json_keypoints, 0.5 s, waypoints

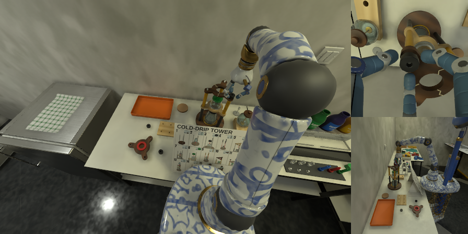R 525 -49 326, 0 0 -100, 44 90 0, 36, tips 0 -26 146, 22 13 146, -22 13 146. Base. Head 8 53. Camera 14 161 775, 59 8 -80, 14 -99 0
{"arm": {"points": [524.2, -49.1, 446.5, 512.4, -74.1, 326.4, 536.7, -24.1, 326.5], "thumb": [0.0, -26.0, 146.4], "index": [22.3, 13.5, 146.1], "middle": [-21.8, 12.9, 146.0]}, "base": [0.0, 0.0, 0.000], "head": [0.140, 0.927]}

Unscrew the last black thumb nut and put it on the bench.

{"arm": {"points": [524.1, -49.3, 445.8, 496.7, -49.0, 325.7, 552.8, -49.2, 326.0], "thumb": [0.0, -26.4, 145.7], "index": [22.7, 13.6, 146.1], "middle": [-22.4, 13.2, 145.6]}, "base": [0.3, -0.1, 0.000]}
